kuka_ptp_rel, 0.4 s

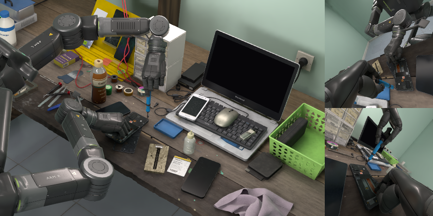R joints 89 -19 -94 87 14 -102 101, 486 225 17, 42 7 -91, 91 -2 42, 0, tips 21 44 80, 17 47 124, 6 44 75, -10 40 66, -22 39 60. L joints -59 135 76 55 140 -97 -95, 582 303 139, 4 -6 -100, 31 95 -5, 2, tips 16 -34 124, 16 -58 125, 7 -45 62, -10 -43 56, -22 -42 51. Torso joints 130. Camera 329 -1141 1264, 16 76 -63, 99 -15 7

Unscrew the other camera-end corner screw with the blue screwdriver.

R: PTP_REL {A1 0.00, A2 -0.02, A3 0.01, A4 -0.11, A5 0.02, A6 0.08, A7 -0.04}
L: PTP_REL {A1 -0.39, A2 -0.06, A3 -0.07, A4 0.11, A5 -0.05, A6 0.36, A7 -0.26}
L: GRIP(0.0)
L: SET_thumb({thumb_x -1.3, thumb_y 0.6, thumb_z 0.7})
